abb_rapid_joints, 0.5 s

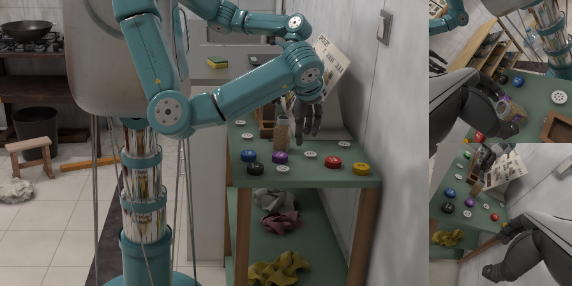R joints 17 34 4 103 65 -95 -47, 422 -309 213, 0 0 -100, 50 86 0, 54, tips 15 12 124, 21 81 126, 4 81 125. L joints 50 27 -55 79 87 -85 -78, 422 113 160, 1 1 -100, 45 89 1, 55, tips 15 -12 125, 22 -81 126, 4 -81 125. Torso joints 479. Base. Camera 187 -1385 680, 2 91 -41, 100 -2 1
T_ROB_R: MoveAbsJ [17.5,33.6,3.9,102.7,65.4,-94.7,-46.6], vmax, fine, tool0;
T_ROB_R: g_MoveTo 54.1;
T_ROB_R: Set_thumb [15.2,12.1,124.3];
T_ROB_R: Set_index [21.2,81.0,125.6];
T_ROB_R: Set_middle [4.0,81.4,125.3];
T_ROB_L: MoveAbsJ [50.0,27.0,-55.0,79.0,87.4,-85.4,-77.9], vmax, fine, tool0;
T_ROB_L: g_MoveTo 54.6;
T_ROB_L: Set_thumb [15.0,-11.7,124.8];
T_ROB_L: Set_index [21.5,-81.4,126.1];
T_ROB_L: Set_middle [3.8,-81.1,125.5];
Set_torso [479.0];
Set_base [0.0,0.0,0.0];

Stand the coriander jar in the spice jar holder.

T_ROB_R: g_MoveTo 53.8;
T_ROB_R: Set_thumb [15.2,12.7,124.5];
T_ROB_R: Set_index [21.1,81.2,125.6];
T_ROB_R: Set_middle [4.1,80.9,125.4];
T_ROB_L: MoveAbsJ [46.2,23.1,-55.2,80.5,79.2,-73.8,-61.0], vmax, fine, tool0;
T_ROB_L: Set_thumb [15.2,-12.2,124.8];
T_ROB_L: Set_index [21.5,-80.9,126.1];
T_ROB_L: Set_middle [3.8,-81.2,125.4];
Set_base [0.1,0.1,0.0];
